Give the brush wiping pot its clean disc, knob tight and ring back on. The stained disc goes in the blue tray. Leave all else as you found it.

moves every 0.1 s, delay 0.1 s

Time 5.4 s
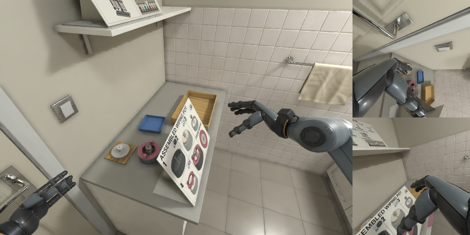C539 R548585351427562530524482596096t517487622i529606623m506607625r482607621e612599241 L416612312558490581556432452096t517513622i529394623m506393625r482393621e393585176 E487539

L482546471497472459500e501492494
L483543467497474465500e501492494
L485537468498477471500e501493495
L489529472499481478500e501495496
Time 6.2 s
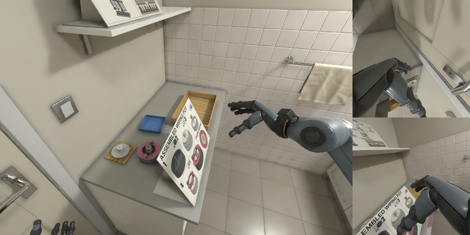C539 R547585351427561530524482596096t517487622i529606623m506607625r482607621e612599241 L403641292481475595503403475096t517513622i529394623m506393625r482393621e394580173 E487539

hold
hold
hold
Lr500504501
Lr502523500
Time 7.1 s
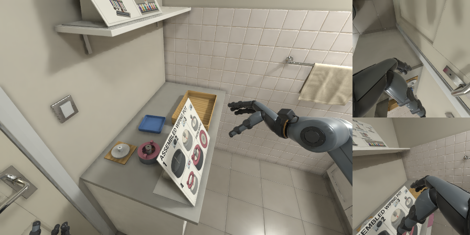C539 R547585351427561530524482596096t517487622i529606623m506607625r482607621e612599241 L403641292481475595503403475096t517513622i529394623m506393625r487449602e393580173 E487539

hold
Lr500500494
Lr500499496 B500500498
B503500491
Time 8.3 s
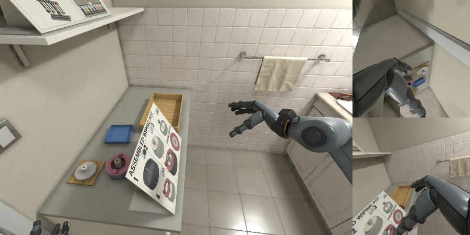C539 R548585351427562530524482596096t517487622i529606623m506607625r482607621e612599241 L403641292481475595502403475096t517513622i529394623m506393625r487460567e394580173 E487539

B519499429
B517499437
B515499447
B512499457
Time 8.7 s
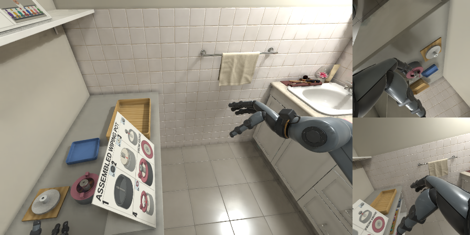C539 R548585350427562529524482596096t517487622i529606623m506607625r482607621e612599239 L403641292481475595503403475096t517513622i529394623m506393625r487460567e393580175 E487539

B508499471
R499500500 B504500486
R498499499 L499499498
hold
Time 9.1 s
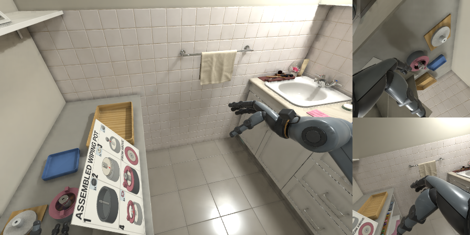C539 R548585351427561529524482596096t517487622i529606623m506607625r482607621e612599240 L403641292481475595503403475096t517513622i529394623m506393625r487460567e394580172 E487539

hold
hold
hold
E503501
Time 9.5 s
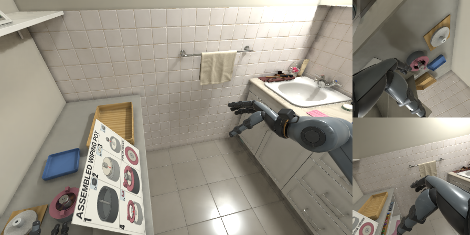C539 R548585351427561530524482596096t517487622i529606623m506607625r482607621e612599241 L403641292481475595503403475096t517513622i529394623m506393625r487460567e394580173 E487539

E520504
E549510
E584517
E613523
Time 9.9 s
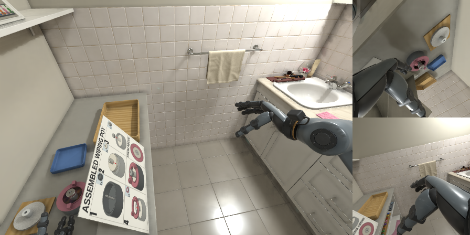C540 R561584345431561538534482592096t517487622i529606623m506607625r482607621e613599228 L411640303492475597500403475096t517513622i529394623m506393625r487460567e388579186 E494540

E629527
E631527
E615524
E586518
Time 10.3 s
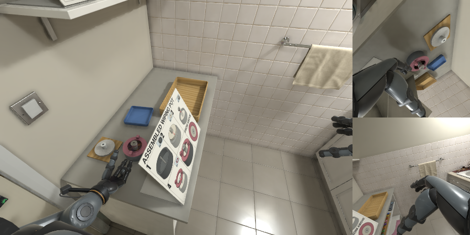C546 R607582305455561565572482567096t517487622i529606623m506607625r482607621e600597178 L454638335537475590488403478096t517513622i529394623m506393625r487460567e380577241 E520546

E550511
hold
hold
hold
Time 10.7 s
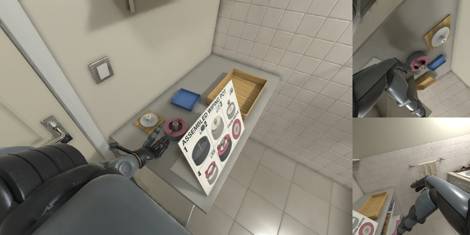C550 R624581271476561575589482543096t517487622i529606623m506607625r482607621e581595152 L486637345561475575482403482096t517513622i529394623m506393625r487460567e389576276 E537549

hold
hold
hold
L502499504494496499500t500496501i500503501m500504500
L505497508488492498500t500491502i499509501m500509500
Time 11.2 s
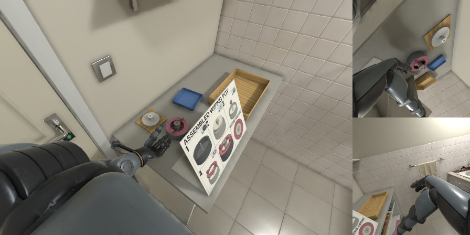C550 R624581270477562575589482542096t517487622i529606623m506607625r482607621e580595151 L487637346560477577482403485096t517512622i529395624m506394625r487460567e389577276 E538549

L508495511482489497500t500490501i499511501m500512500e503501515
L510496514478487497500t500488501i499512500m500512500
L510498516475485497500t500488500i499511500m500512500
L510498518473483497500t500489500i499511500m500512500
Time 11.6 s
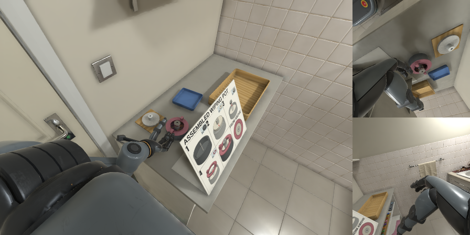C550 R624581270477561575589482542096t517487622i529606623m506607625r482607621e580595151 L490636351547496588479403507075t517500624i528408625m506407625r487460567e390577283 E538549

L510498518472483497500t500488500i499511500m500512500
L510499518472483497500t500488500i499511500m500512500
L510500518472483497500t500489500i499510500m500507500
L510500519472483497500i500505500m500505500e519495533
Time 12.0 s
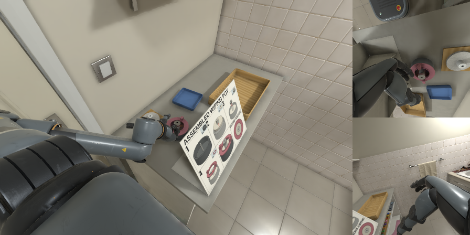C550 R624581270477561575589482542096t517487622i529606623m506607625r482607621e580595151 L495636360522536591467415541043t517483624i526424625m506423625r487460567e398571306 E538549

L510502520472483497500t500498500i500503500m500503500e519500528
L510502520472483497500i500502500m500502500e521504526
L510503521473483497500t500491498i499506499m500505499r500500498
L510505521473484496500t500498500i500501500m500501500r500500499
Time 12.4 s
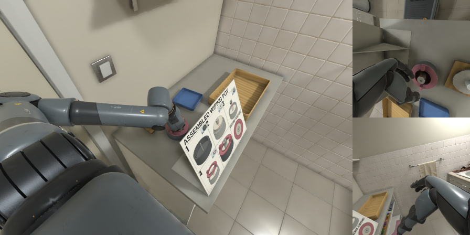C550 R624581270477562575589482542096t517487622i529606623m506607625r482607621e580595151 L498638367505565576453434559037t517481624i526427625m506426625r487460567e405571314 E538549

L510506521472484496500i500499500
L509507522472483496500i500497500r500500501
L509508522473483496500t500502500
L509509522473483496500
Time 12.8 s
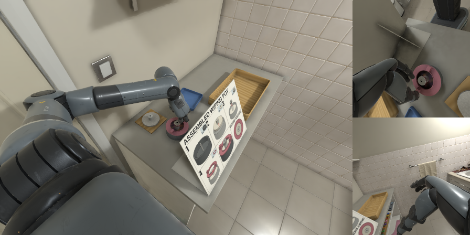C550 R624581270477562575589482542096t517487622i529606623m506607625r482607621e580595151 L501641375494590544434464566035t517479624i526427625m506427625r487460566e416578323 E538549

L509510522473484497500
L508511522475484497500
L506510519479486497500
L504508514484490498500
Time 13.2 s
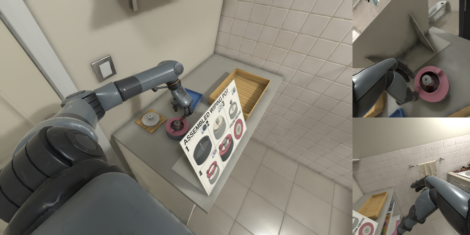C550 R624581270477562575589482542096t517487622i529606623m506607625r482607621e580595151 L505646383493600505418492557036t517480624i526427624m506427625r487460567e433584330 E538549

L502505508491494499500
L500502504496497500500
hold
L500500500
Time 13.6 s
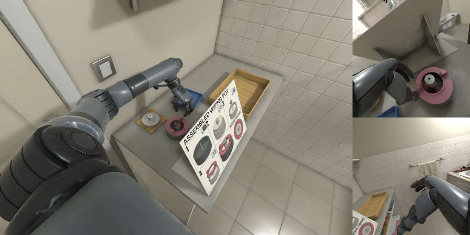C550 R624581270477562575589482542096t517487622i529606623m506607625r482607621e580595151 L506648386495599491414500551036t517480624i526427624m506427625r487460567e442585333 E538549

hold
hold
hold
L502507500t500495500i500504500m500505500
L503515499500501500500
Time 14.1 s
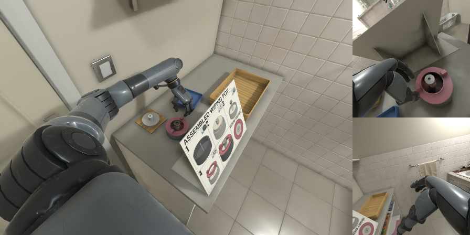C550 R624581270477561575589482542096t517487622i529606623m506607625r482607621e580595151 L506648386495600492414500551036t517479624i526427624m506427625r487460567e442586333 E538549

L503519499t500495500i500504500
L501518500500501500500t500497500i500501500
L500515500t501487497i500506499m500506498r500500498
L500511499t500498500i500501500m500501500r500501500
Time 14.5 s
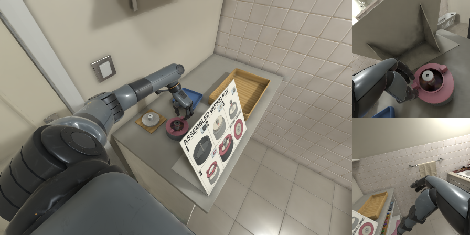C550 R624581270477562575589482542096t517487622i529606623m506607625r482607621e580595151 L507657385495599491415500552022t517471623i525432624m506433624r487460566e446588333 E538549

L500506499t500492498i500505499m500505499r500500498
Lt499506501i500499501m500497501r500500501
hold
Lm500497501
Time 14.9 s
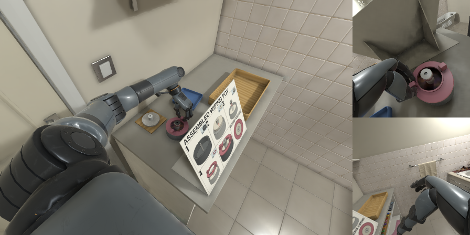C550 R624581270477561575589482542096t517487622i529606623m506607625r482607621e580595151 L507658385495599491415500552018t517469623i525434624m506435624r487460566e447589333 E538549

Lt500499501i500503500m500503500
Lt500496501i499506500m500505500
Lt500495500m500505500
Lt500494500i499506500m500505500
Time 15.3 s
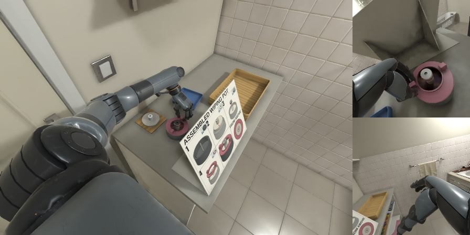C550 R624581270477561575589482542096t517487622i529606623m506607625r482607621e580595151 L507658385495599491415500552017t517470624i525437625m506437624r487460567e447589333 E538549

Lt500499500i500502500m500501500
Lt501489497i500506498m500504498r500500499
Lt503477491i499512495m500509495r500500497
Lt504471488i499515494m500512494
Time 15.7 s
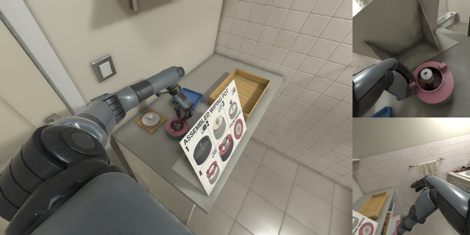C550 R624581270477561575589482542096t517487622i529606623m506607625r482607621e580595151 L507658385495599491415500552010t517466623i525440625m506440624r487460566e447589333 E538549

Lt504475489m500511495r500500497
L500499500t503478491i499514495m500510496r500500497
L500497500t502484494i499511496m500507497r500500497
L500491500r500500497
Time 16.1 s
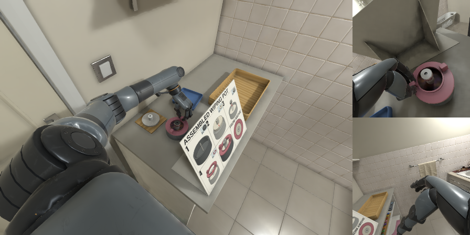C550 R624581270477561575589482542096t517487622i529606623m506607625r482607621e580595151 L507658385495599491415500552008t517465623i525440625m506441623r487460562e447589333 E538549

L499484500t502485495i499510497m500506498r500500497
L498473498500501500500t502486495
L496466493500505500500r500499498
L488472480500515500500t502485495i499510496r500499498
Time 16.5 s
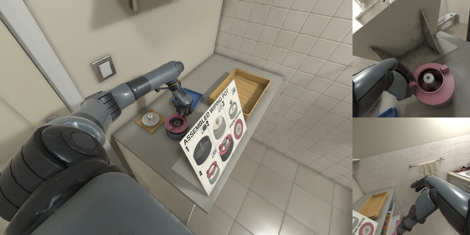C550 R624581270477562575589482542096t517487622i529606623m506607625r482607621e580595151 L507649385495600492415500553008t516465623i525440625m506440624r487460559e444587333 E538549

L479485466499525500500t503483494i499511496m500507497
L474494459499531500500t503481493m500508496r500499499
L472498456499533500500i499511496
L472501455499533500500r500499499e475492491
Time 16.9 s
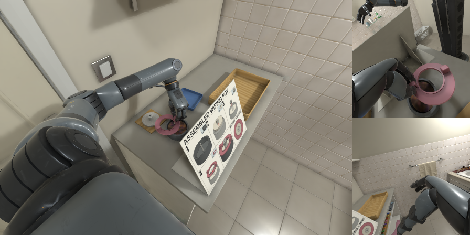C550 R624581270477561575589482542096t517487622i529606623m506607625r482607621e580595151 L498643371492600495441500581008t516465623i525441625m506441623r487458557e434584331 E538549

L474504457499532500500i499512496m500508497
L479517465499526501500
L485533475499519501500
L492542487499510500500t503483494i499510496m500507497
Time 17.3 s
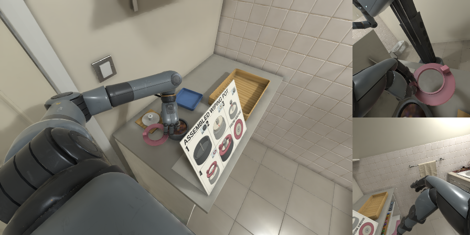C550 R624581270477561575589482542096t517487622i529606623m506607625r482607621e580595151 L488648355491600499479499598008t516465623i525441625m506441624r486458556e425582327 E538549

L498543497
L500535500
L500525500
L500515500t503481493i499511496
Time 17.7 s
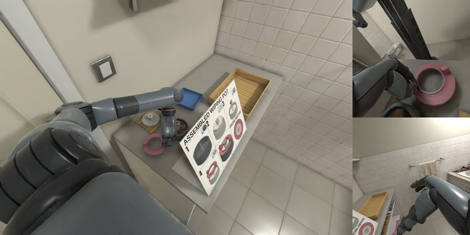C550 R624581270477562575589482542096t517487622i529606623m506607625r482607621e580595151 L486666353491600498484501599008t516465623i525441625m506441624r486458556e428590324 E538549

L500509499
L500505500t503484494i499510496m500506497
L500502500t503487496i499508497m500505498
Lt503486496i499509497
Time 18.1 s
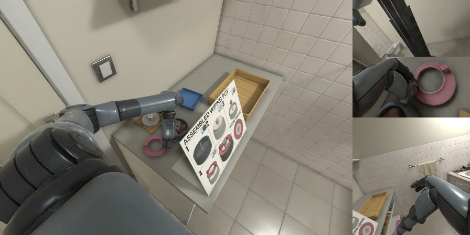C550 R624581270477561575589482542096t517487622i529606623m506607625r482607621e580595151 L486668353491600498484500599008t516465623i525441625m506441624r486458556e429591324 E538549

L500501500t503482494i499511496m500507497
Lt503485495i499509497m500506498
Lt501495498i500503499m500502499
L500500500t500501500i500499500m500499500
L500499500t500501500i500499500m500499500
L500498500t500502500i500498500m500498500
L500495500t500502500i500498500m500498500
L500490500t500506500i501494500m500494500r500501502
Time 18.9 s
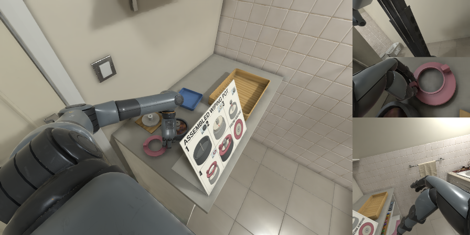C550 R624581270477562575589482542096t517487622i529606623m506607625r482607621e580595151 L486668353491600498484500599013t516468623i525438625m506439624r486458556e429591324 E538549

L500481500t500511500i501489500m500489500r500501505
L500473500t501513500i501488500m500488501r500501505
L501464501m500491501r500501506
L503460505500500500500r500501505
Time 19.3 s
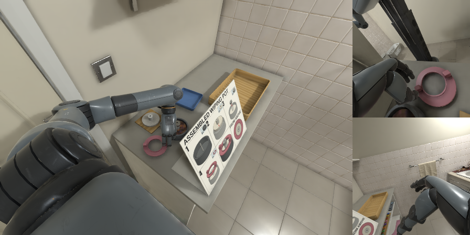C550 R624581270477561575589482542096t517487622i529606623m506607625r482607621e580595151 L487658353491600499484500599036t517479623i526427625m506427624r487459561e426588325 E538549

L511470518500499498500r500501504
L519484531500498496500i500499500r500500503
L524494538501498496500
L524498538501498496500
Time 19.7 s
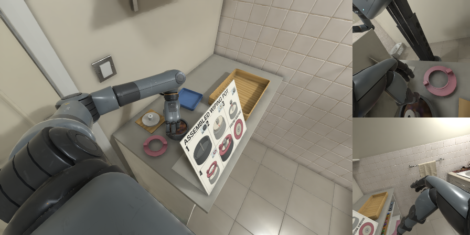C550 R624581270477561575589482542096t517487622i529606623m506607625r482607621e580595151 L494647364495600499482500598042t517482623i526424625m506424625r487460566e433585330 E538549

L520500531501498497500
L514500522501498497500
L508500513
L504500506
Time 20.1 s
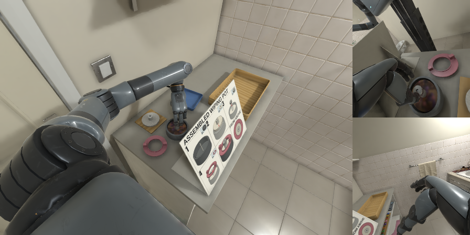C550 R624581270477562575589482542096t517487622i529606623m506607625r482607621e580595151 L500647374499600499479501598042t517482623i526424625m506424625r487460567e443585333 E538549

hold
L500500501
hold
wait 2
L500507499t500499501i500501500m500501500
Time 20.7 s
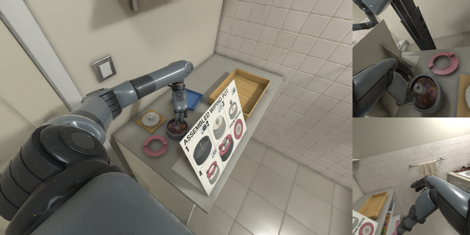C550 R624581270477561575589482542096t517487622i529606623m506607625r482607621e580595151 L501647375500600500479500598042t517482623i526424625m506424625r487460567e445585334 E538549

L500514499501499499500t500491499i500505499m500505499r500500499
L500517500t500498500i500502500m500502500r500501500
L499516500t500493499i500504500m500504499r500500499
L500513500t500502500i500500501m500499500r500500501
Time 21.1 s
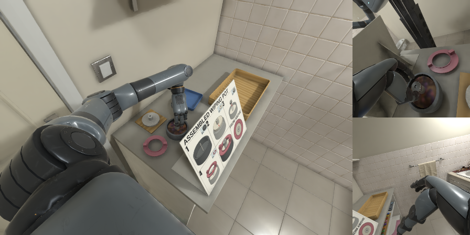C550 R624581270477561575589482542096t517487622i529606623m506607625r482607621e580595151 L501652375500600501478499598034t517477623i526427624m506427624r487460566e445587333 E538549

L500510500
L500505500t500503501i500499500m500499501
hold
L500500500
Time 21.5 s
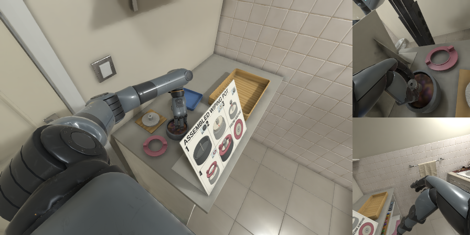C550 R624581270477561575589482542096t517487622i529606623m506607625r482607621e580595151 L501656375500600501478500598035t517479623i526427625m506427624r487460567e447588333 E538549

hold
Lt500496500i500503500m500503500
Lt500494500i499505500m500506500
L500501500t500494500i500505500
Lt500495500i499505500m500505500
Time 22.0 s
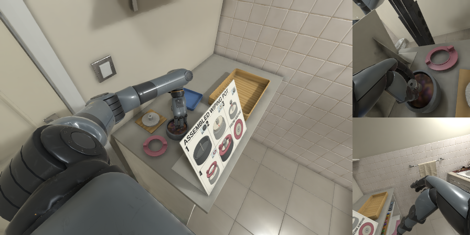C550 R624581270477561575589482542096t517487622i529606623m506607625r482607621e580595151 L501656375500600501478499598027t517475624i526430625m506432625r487460567e447588333 E538549

Lt501492498i500505499m500504498r500500499
L500501500500498500500t502481494i499510497m500508496r500500497
L500502500500494500500t503475491i499512496m500511495
L500501500500478500500t502477492m500510496r500500497e482500495
L500501499500461500500t502475492i499514496m500512496r500500497
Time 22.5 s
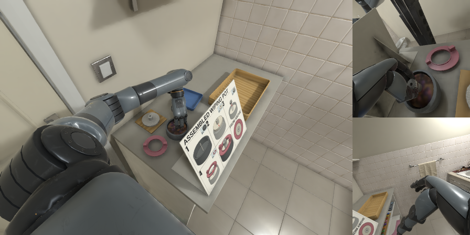C550 R624581270477561575589482542096t517487622i529606623m506607625r482607621e580595151 L501657375500600501471499596023t517472623i525432624m506434624r487460564e443589332 E538549

L500500499500453499500t502474491i499515496m500513496r500500497
L499500499499451499500r500500497
L500501499499451499500t503475492i499513497m500511496r500500497
L500501498500451499500t503478493i499512497m500510496
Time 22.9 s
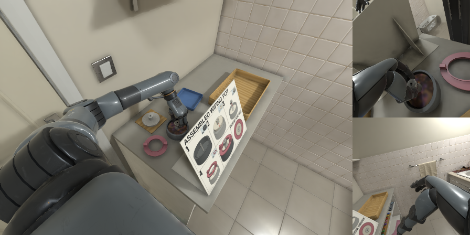C550 R624581270477561575589482542096t517487622i529606623m506607625r482607621e580595151 L501657375499600501422499562022t516472623i525433624m506434624r487460561e431590326 E538549

L501501498501451499500t503480494i499510498m500509497r500499497
L501501498500452499500t503482495i499509498m500508497
L501501498500452499500t503484496i499508498m500507498
L502501498500451499500t503485496i499507498m500506498r500499499
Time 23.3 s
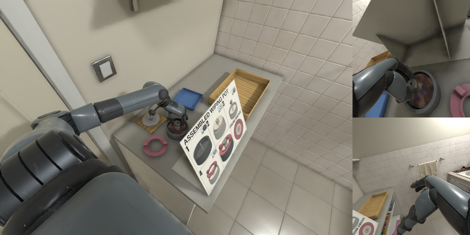C550 R624581270477561575589482542096t517487622i529606623m506607625r482607621e580595151 L501657375499600500400499495023t516473623i525433625m506434624r487459558e415590315 E538549

L503500498500451498500t503487496e500535463
L503500498501451498500t503487497i500506498m500505498r500499499
L503500499501451499500
L503499499500454500500t503482495i499508498m500508497
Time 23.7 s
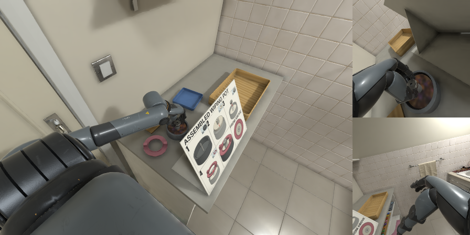C550 R624581270477562575589482542096t517487622i529606623m506607625r482607621e581595151 L501657374500600500429500430024t516473623i525433625m506434625r486458557e415602300 E538549

L503499499500471500500t504479494i499510498m500509497
Lt504478493i499511497m500510496
hold
Lt504480494i499510497m500509497
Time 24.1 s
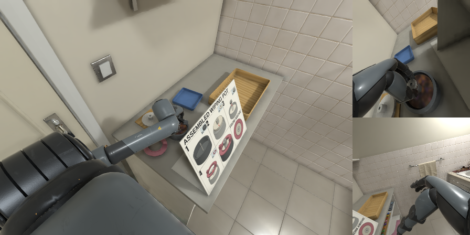C550 R624581270477562575589482542096t517487622i529606623m506607625r482607621e580595151 L501657374501600500465500406023t516473623i525433625m506434624r486457556e423613292 E538549

hold
hold
hold
Lt503481495i499509498m500508497
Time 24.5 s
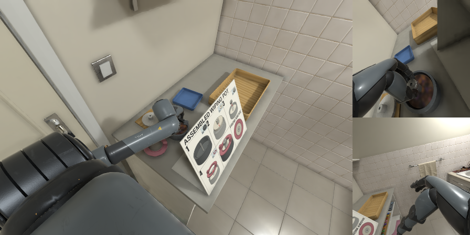C550 R624581270477562575589482542096t517487622i529606623m506607625r482607621e580595151 L501657374501600500465500406023t516473623i525433625m506434625r486457556e424613292 E538549

hold
Lt503482495
Lt503486496i499507498m500506498
Lt501495499i500502499m500502499
Lt500501500i500499500m500499500
L501499499500501500500t500501500i500499500m500499500
L501499499500506500500t500501500i500498500m500498500
L500500500500523501500t500502500i500497500m500498500
L499500500500540501500t500506500i501495500m500495500r500501502
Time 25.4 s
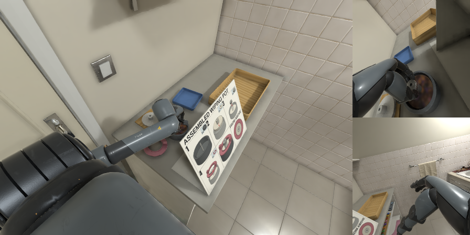C550 R624581270477561575589482542096t517487622i529606623m506607625r482607621e580595151 L501656374501600500462501408027t516475624i526431625m506431625r486457556e423612293 E538549

L498500500500547500500t501509500i501494500m500492500r500501505
L498500500500549500500t501506500m500494500r500502506
L498500501500548500500m500498500r500502506e492455539
L498499502500548501500r500501505
